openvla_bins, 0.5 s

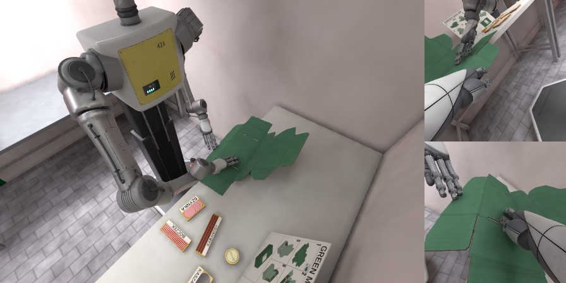R 48 169 1094, 14 58 81, 78 -56 27, 37, tips 32 110 93, 29 156 103, 4 170 105, -20 158 103. L -40 -9 1295, 8 70 71, -35 -64 68, 40, tips 30 -105 101, 29 -155 104, 3 -167 109, -19 -157 104. Base. Camera 1723, -5 -64 -77

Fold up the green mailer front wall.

129 128 128 128 128 128 100 127 122 134 128 127 129 129 126 130 128 127 128 122 113 117 128 128 128 97 128 128 128 128 128 128 128 129 129 128 129 129 128 128 128
